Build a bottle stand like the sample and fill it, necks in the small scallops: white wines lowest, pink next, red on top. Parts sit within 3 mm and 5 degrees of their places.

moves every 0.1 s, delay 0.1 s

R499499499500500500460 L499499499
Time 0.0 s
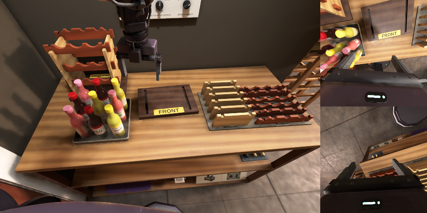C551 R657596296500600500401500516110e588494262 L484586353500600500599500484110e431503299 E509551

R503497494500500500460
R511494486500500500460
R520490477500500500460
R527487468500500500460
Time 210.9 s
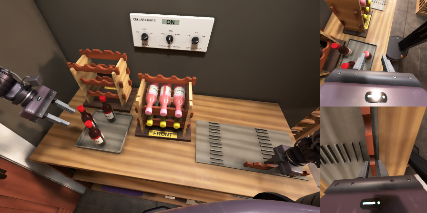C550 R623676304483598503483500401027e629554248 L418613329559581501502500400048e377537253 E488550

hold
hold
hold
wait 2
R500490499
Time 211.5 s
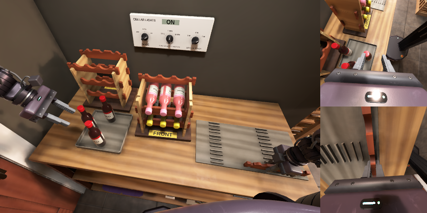C550 R623676304483598503483500401011e629554248 L418613329559581501502500400048e377537253 E488550

R498479499
R491471501
R482468504
R470468508
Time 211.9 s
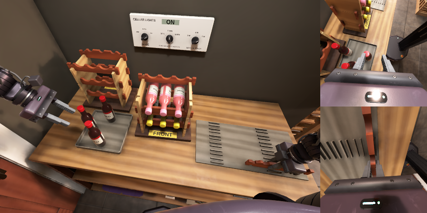C550 R621668304483598503483500401011e629553243 L418613329559581501502500400048e377537252 E488550

R461469511
R456470513
R455472514
R455474513500499500500
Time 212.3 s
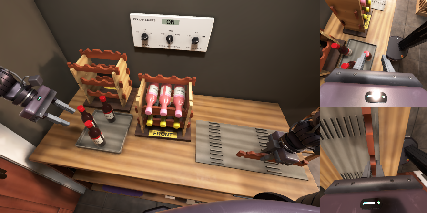C550 R606654309483598503483500401011e629553242 L418613330559581501502500400048e377537253 E488550

R454474513
R454475513
R454475513
R454475513
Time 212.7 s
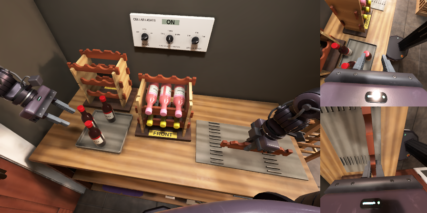C550 R586643316483599503484501401011e629553250 L418613329559581501502500400048e377537253 E488550

R454475514
R454475514500499501500
R454474514
R454474513
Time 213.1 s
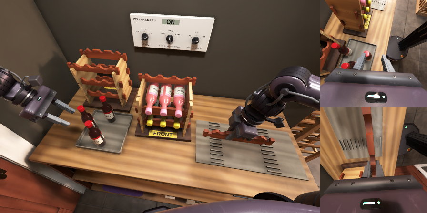C550 R568634321483598503484500401011e627552266 L418613329559581501502500400048e377537252 E488550

R454475513e479487546 Le501500502
R454475514
R455474514e471480542
R455475514500499500500e466470539
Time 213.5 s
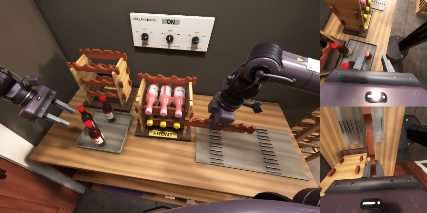C550 R548623328483598503484500401011e618547285 L418612329559581501502501400048e377537252 E488550

R455474515e463464534
R455475516e460463529
R456476516e458470526
R456479519499499500500e454474524
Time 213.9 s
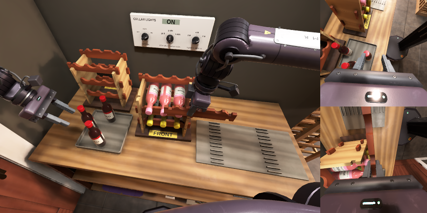C550 R526611336483598503485500401011e603532300 L418613329559581501502500400048e377537252 E488550

R455482522e453476520
R457488526501498501500e452485518
R461495527e454495517
R471501522
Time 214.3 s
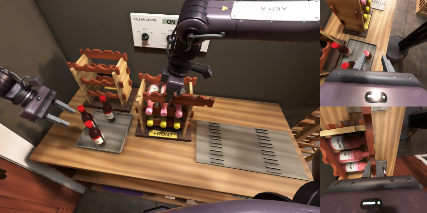C550 R508603344483599502486499401011e583522309 L418613329559581501502500400048e378537252 E488550

R481503515501499501500
R492503507
hold
R503499499500500500500
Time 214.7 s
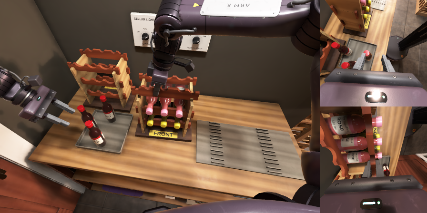C550 R496604353482598502488500401011e572523312 L418613329559581501502500400048e378537251 E488550

hold
hold
hold
hold
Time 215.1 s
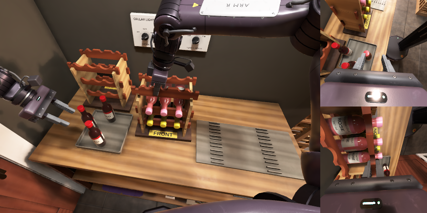C550 R496604354482598502488500401011e572523313 L418612329559581501502501400048e378537252 E488550

hold
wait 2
R502499498
R503499498
hold
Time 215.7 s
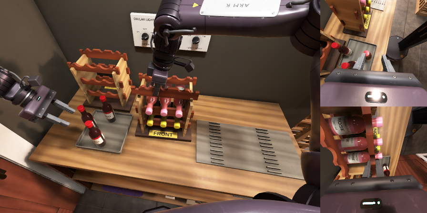C550 R496604353482598502488500401011e572523313 L418613329559581501502500400048e378537252 E488550

hold
R502499499
hold
R502501499
R502505499
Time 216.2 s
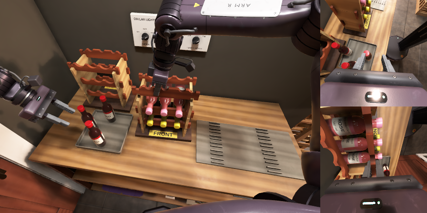C550 R497604353482598502488500401011e573523312 L418613329559581501502500400048e378537251 E488550

R501509498
R501510498
R501509499
R502506499
